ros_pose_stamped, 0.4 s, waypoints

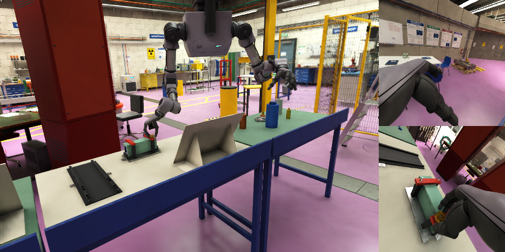R 159 -398 129, 0 0 -100, -40 -91 0, 34, tips 15 22 124, 23 71 125, 5 71 125, -11 41 60, -27 39 55. L 459 262 427, 40 -63 -66, -92 -32 -24, 96, tips 15 12 123, 26 -105 124, 5 -106 125, -16 -106 122, -40 -102 103. Base. Camera 1521 -317 569, -95 11 -28, 13 99 -4
right_pose: {position: {x: 0.1593, y: -0.3980, z: 0.1293}, orientation: {x: -0.979, y: 0.206, z: 0.001, w: 0.000}}
right_gripper: {position: 0.0342}
right_thumb: {thumb_x: 0.0149, thumb_y: 0.0215, thumb_z: 0.1239}
right_index: {index_x: 0.0226, index_y: 0.0708, index_z: 0.1255}
right_middle: {middle_x: 0.0050, middle_y: 0.0707, middle_z: 0.1253}
right_ring: {ring_x: -0.0115, ring_y: 0.0408, ring_z: 0.0600}
right_little: {little_x: -0.0274, little_y: 0.0389, little_z: 0.0547}
left_pose: {position: {x: 0.4590, y: 0.2620, z: 0.4271}, orientation: {x: 0.715, y: -0.566, z: 0.386, w: 0.137}}
left_gripper: {position: 0.0960}
left_thumb: {thumb_x: 0.0151, thumb_y: 0.0120, thumb_z: 0.1231}
left_index: {index_x: 0.0259, index_y: -0.1055, index_z: 0.1244}
left_middle: {middle_x: 0.0050, middle_y: -0.1063, middle_z: 0.1253}
left_ring: {ring_x: -0.0161, ring_y: -0.1064, ring_z: 0.1217}
left_little: {little_x: -0.0397, little_y: -0.1021, little_z: 0.1031}
base: {forward: 0.0000, left: 0.0000, turn_left: 0.000}

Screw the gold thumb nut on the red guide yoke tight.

right_pose: {position: {x: 0.1590, y: -0.3982, z: 0.1290}, orientation: {x: -0.974, y: -0.229, z: -0.002, w: 0.000}}
right_gripper: {position: 0.0335}
right_thumb: {thumb_x: 0.0149, thumb_y: 0.0225, thumb_z: 0.1239}
right_index: {index_x: 0.0230, index_y: 0.0721, index_z: 0.1254}
right_middle: {middle_x: 0.0050, middle_y: 0.0707, middle_z: 0.1254}
right_ring: {ring_x: -0.0115, ring_y: 0.0397, ring_z: 0.0649}
right_little: {little_x: -0.0267, little_y: 0.0381, little_z: 0.0583}
left_pose: {position: {x: 0.4593, y: 0.2619, z: 0.4270}, orientation: {x: 0.715, y: -0.566, z: 0.387, w: 0.137}}
left_thumb: {thumb_x: 0.0150, thumb_y: 0.0119, thumb_z: 0.1231}
left_index: {index_x: 0.0259, index_y: -0.1054, index_z: 0.1244}
left_middle: {middle_x: 0.0050, middle_y: -0.1062, middle_z: 0.1253}
left_little: {little_x: -0.0397, little_y: -0.1020, little_z: 0.1032}
base: {forward: 0.0000, left: -0.0001, turn_left: 0.000}
